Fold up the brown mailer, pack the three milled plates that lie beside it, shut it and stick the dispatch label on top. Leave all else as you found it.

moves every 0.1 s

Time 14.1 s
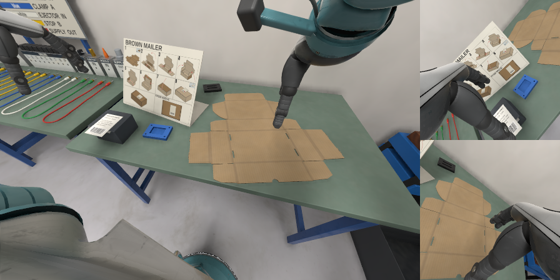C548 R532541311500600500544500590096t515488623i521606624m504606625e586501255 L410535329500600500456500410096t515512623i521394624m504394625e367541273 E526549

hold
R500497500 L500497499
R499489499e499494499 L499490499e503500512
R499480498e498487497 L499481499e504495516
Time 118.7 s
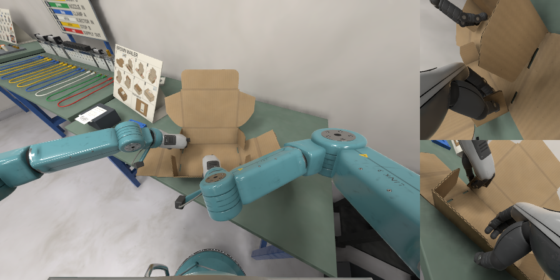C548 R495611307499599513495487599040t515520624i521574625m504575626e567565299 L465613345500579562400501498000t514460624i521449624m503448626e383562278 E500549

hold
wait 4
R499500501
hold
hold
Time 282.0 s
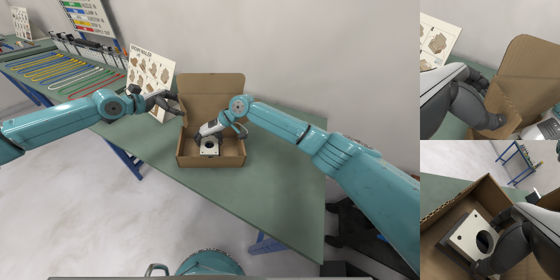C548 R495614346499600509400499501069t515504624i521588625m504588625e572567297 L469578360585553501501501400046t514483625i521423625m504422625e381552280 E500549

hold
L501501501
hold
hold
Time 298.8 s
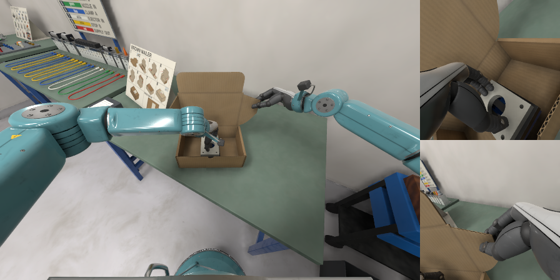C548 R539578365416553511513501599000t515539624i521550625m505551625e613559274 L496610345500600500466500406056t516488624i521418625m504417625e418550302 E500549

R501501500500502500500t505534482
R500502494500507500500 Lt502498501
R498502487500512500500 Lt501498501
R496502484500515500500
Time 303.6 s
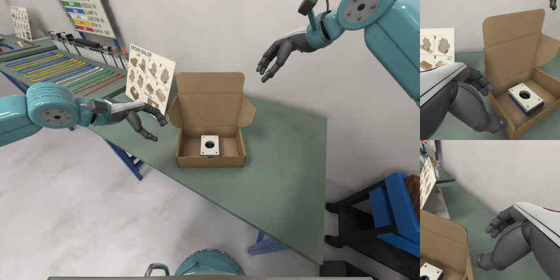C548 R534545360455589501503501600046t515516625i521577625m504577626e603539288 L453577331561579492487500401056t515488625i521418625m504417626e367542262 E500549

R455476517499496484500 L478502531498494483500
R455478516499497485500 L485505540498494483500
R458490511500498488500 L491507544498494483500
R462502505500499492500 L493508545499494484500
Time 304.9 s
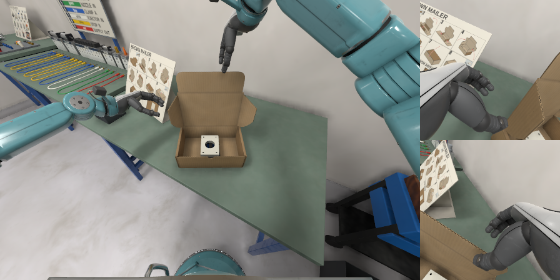C548 R506542365479598498499502600046t515516625i521577625m504577626e571524302 L446580362588547501501499400056t515488625i521418625m504417626e375556271 E500549

R500500498 L501499500
hold
hold
hold
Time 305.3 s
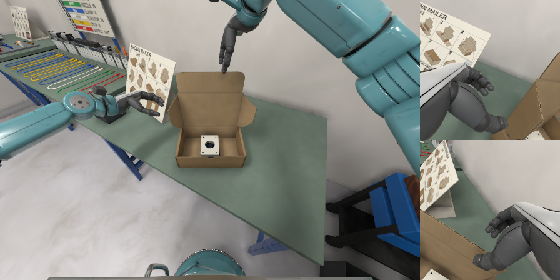C548 R506542365479598498499502600046t515516625i521577625m504577626e571525302 L447579362588547501501499400056t515488625i521418625m504417626e375555271 E500549

R500509500t500505500i500496501m500495500 Lt500496500i500505500m500505500
R500518500
R501523500t500505500i500495500m500494500 Lt501498500i500501500m500501500
R501521500t500505500i500493500m500494500 Lt501489499i500506500m500503499
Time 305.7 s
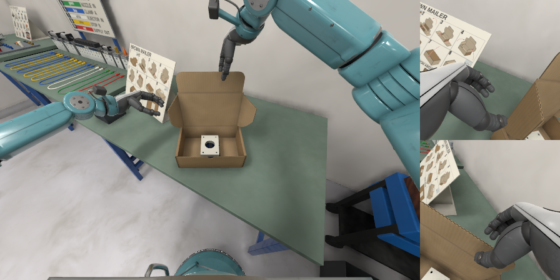C548 R507549365479598498499502600035t515521625i521572626m504571626e572528302 L447579362588547500501499400049t515485625i521421625m504421626e375555271 E500549

R500513499t500505500i500493500m500494500 Lt500497499i500502500m500502499
Rt500505500i500494500m500494500 Lt500490498i499508499m500506499
Rt500506500i500493500m500494500 Lt500504500i500498500m500500501
Rt500506500i500493500m500494500 Lt500505501m500499501
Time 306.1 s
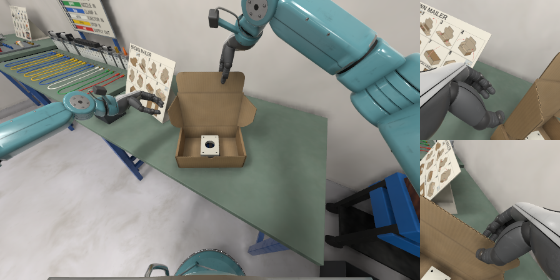C548 R506551365479598498499502600021t515528625i521563626m504563626e573530302 L447579362588547501501499400040t515479624i521425625m504424625e375555271 E500549

Rt500506500i500493500m500494500
Rt500506500i500493500m500494500
Rt500506500i500493500m500494500
Rt500506499i500493499m500494499 L501500500
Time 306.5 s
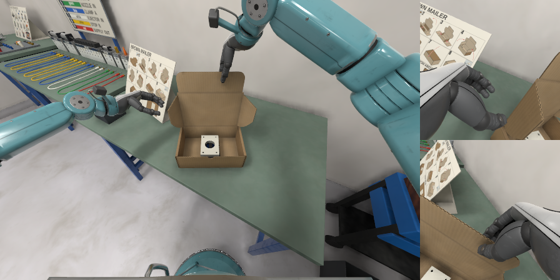C548 R506551365479598498499502600005t515535625i521555626m505556626e573530302 L447579362588547501501499400046t515483624i521423625m504423626e375555271 E500549

Rt500506499i500494499m500494499 L511500499
Rt500506500 L522500499501500500500e504495507
Rt500505498i500496498m500499499 L527500499e506493510
R500501500t501514495i499490496m500497498 L526500498e506494510
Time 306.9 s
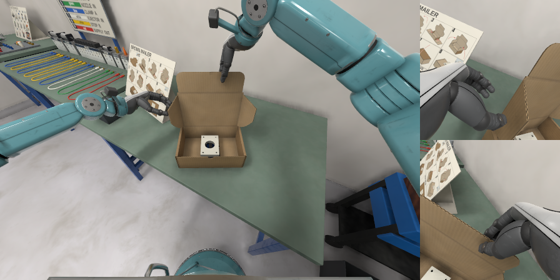C548 R506551365479598498499502600000t515538625i521552625m504553625e573530302 L455580361588547501501500400046t515483624i521423625m504423626e376554274 E500549

Rt503523489i499484492m500494496 L522500498e505495508
R500500500501500500500t503524489i498483492m500493496 L519500497e504494507
R501501495507500500500t503524489i500482492m500492496 L517500497e504494507
R501501489514500500500 L516500497e504493507
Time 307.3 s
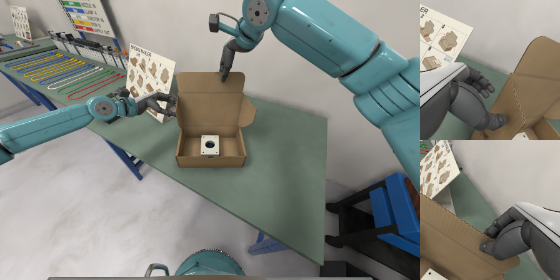C548 R507551364479598505499495600000t516539624i523551625m504552624e575531302 L463580360588547501501500400046t515484624i521423625m504423626e378551277 E500549

R500502486518500500500m501493497 L515500498
R499503486518500500500i496483492 L513500500
R499505487517500500500 L512500500
R499506488517499500500 L511500501
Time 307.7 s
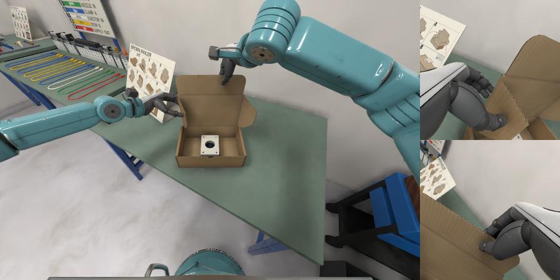C548 R507552359479593531500468595000t516540624i523551626m505552625e584535299 L469580360588547501501500400046t514484624i521423625m504423626e380549280 E500549

R499508488518499500500e514511494 L508500500
R499510489518500500500
R499512489517500500500
R499514491517500500500t501522490i496481490
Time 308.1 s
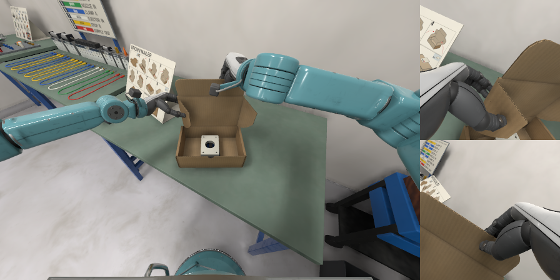C548 R507553356479582552500446584000t517540623i523552626m505552625e589541297 L470580360588547501501500400047t514484624i521423625m504423626e381549281 E500549

R499516492517500500500 Lt502499500
R499518493516500499500
R499520494516500499500i497481492
R499522496517500499500e502522496
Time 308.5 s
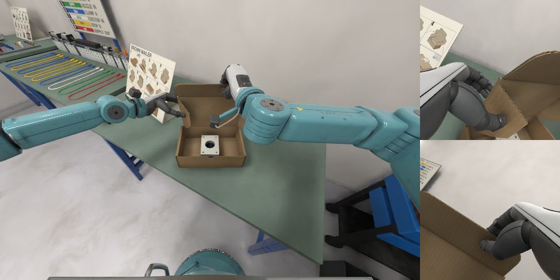C548 R507555352478563574500424565000t516543622i520555626m505554626e591549296 L470580360588547501501500400047t515484624i521423625m504423626e381549281 E500549

R499523498517500499500 Lt502498499
R500522499516500499500
R500522499516500499500 Lt501499500
R501521499517501500500
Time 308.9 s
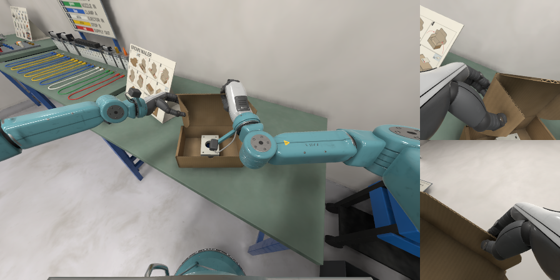C548 R506560350478541588500409542000t515543622i518555627m504555626e591557293 L470579360588547501501500400045t516483624i521423625m504423626e381549281 E500549

R501521501517501500500e495519496
R500520502517501500500
R500519502517500499500 Lt499501500
R501520502516500499500t503521491
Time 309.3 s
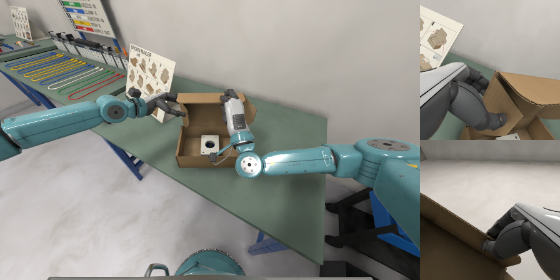C548 R506564350478519596500402520000t515542623i518554626m504555626e589565292 L470580360588547501501500400045t516483624i521423625m504423626e381549281 E500549

R501522505516501500500
R500522506516501500500
R500517505510500499500
Rt504523489i501481491e496501502
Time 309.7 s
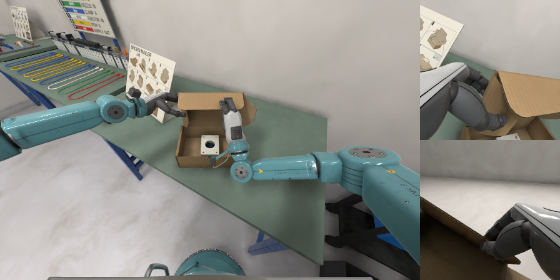C548 R506570351478497597501400497000t515541623i518554626m504556626e584571291 L470580360588547501501500400046t515484624i521423625m504423626e381549281 E500549

Lt500500501
hold
hold
hold
hold
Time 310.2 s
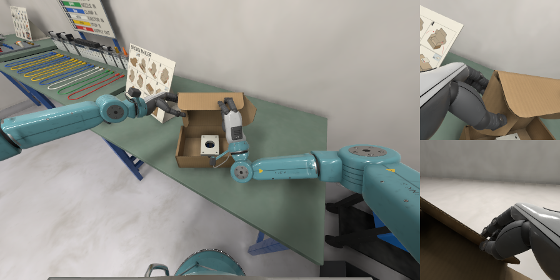C548 R507569351478497597501400497000t516541624i525553626m505555626e584570291 L470579360588547501501500400046t515484625i521423625m504423626e381549281 E500549

L499502503
Rt504524488i494482492
Lt500500499
hold
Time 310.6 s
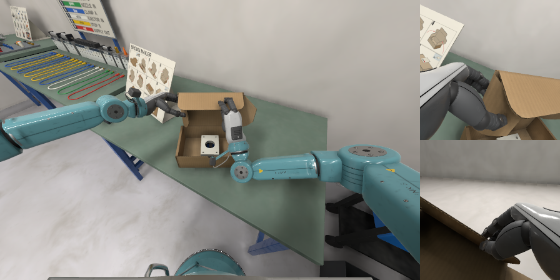C548 R507569351478497597501400497000t516541623i523553626m505556626e584570291 L470580360588547501501500400047t515484625i521423625m504423626e381549281 E500549

hold
hold
Lt500499500
L495500500t500499500i500499500m500499500
Rt505525488 L487500500
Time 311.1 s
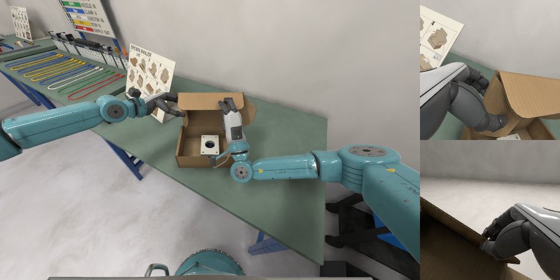C548 R507569351478497597501400497000t516541623i523554626m505556626e584570291 L469580360588547501501500400047t515485624i521423625m504423626e381549281 E500549

L477499500
L469497500
L470488501499501502500t500501500
L477476502497501507500
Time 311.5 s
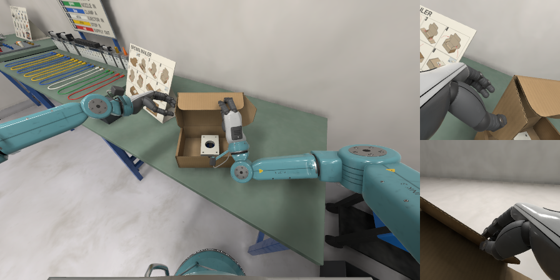C548 R507569351478497597501400497000t516541623i523554626m505556626e584570291 L458577360588548500501499400047t515484624i521422625m504422626e377551275 E500549

L489467504495501512500e500468506
L500463505494501515500
Rt506525488i496480491 L508465505494501517500
L513470505493501518500
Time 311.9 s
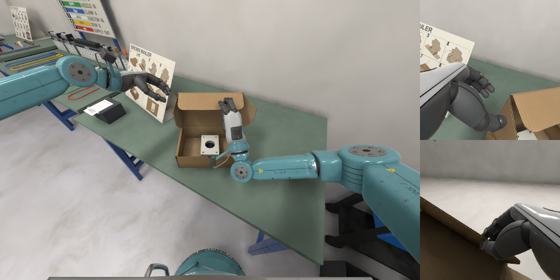C548 R507569351478497597501400497000t516541623i523554626m505556626e584570291 L457563361576565495500492400048t515485624i521422625m504422626e379538280 E500549

L516474505493502517500
L520480505493503517500
Rt507525487i498481491 L523485506494503517500
L526489506494503516500
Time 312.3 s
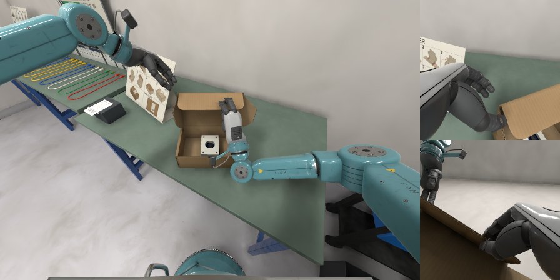C548 R506569351478497597501400497000t516541623i521554626m505556626e584570291 L464555363558580485500482402048t515485624i521422625m504422626e391526290 E500549

Ri499482492 L528492506494504516500
Ri501483493 L529495506494504517500
Ri502485494 L530498504494504517500
Rt507526487i501483493 L533502503494503516500e555484513
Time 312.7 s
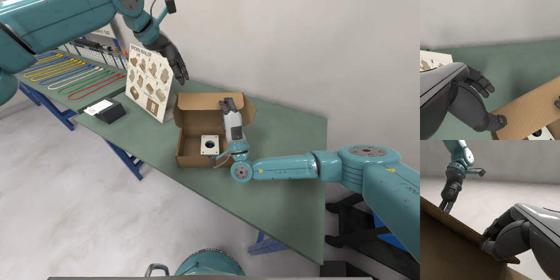C548 R507569351478497597500400497000t517541623i523554626m505556626e584570291 L475553364536590474500472404048t515485624i521422625m504422626e411518298 E500549

Ri497480491 L531510500495503512500e547490509
L527517497498502507500e529500506
Rt506525488 L520523494
Rt507526487i499482492 L517524493
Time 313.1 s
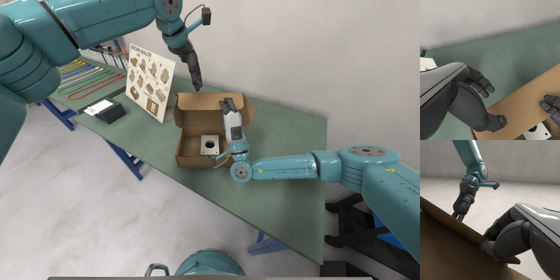C548 R507570351478497597500400497000t516541623i520554626m505556626e584570291 L486559363524592469501468405048t515485624i521422625m504422626e425517301 E500549

L513522494500500500500
Ri501484493 L508518495
Ri503485494 L504516495
L503514496
